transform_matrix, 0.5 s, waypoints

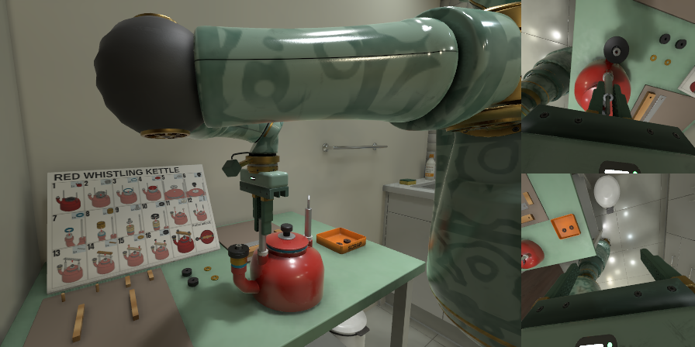R 381 -297 410, 3 0 -100, -1 -100 -1, 110. L 359 307 166, 0 0 -100, 100 4 0, 15. Base. Camera -42 570 345, 83 -54 -13, -54 -84 0
right matrix: 1.000 -0.007 0.027 0.381 -0.007 -1.000 0.005 -0.297 0.027 -0.005 -1.000 0.410; gripper: 0.110
left matrix: -0.037 0.999 -0.004 0.359 0.999 0.037 0.002 0.307 0.002 -0.004 -1.000 0.166; gripper: 0.015
base: 0.000 0.000 0.000

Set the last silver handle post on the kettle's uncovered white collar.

left matrix: -0.037 0.999 -0.004 0.359 0.999 0.037 0.003 0.306 0.003 -0.004 -1.000 0.166; gripper: 0.026
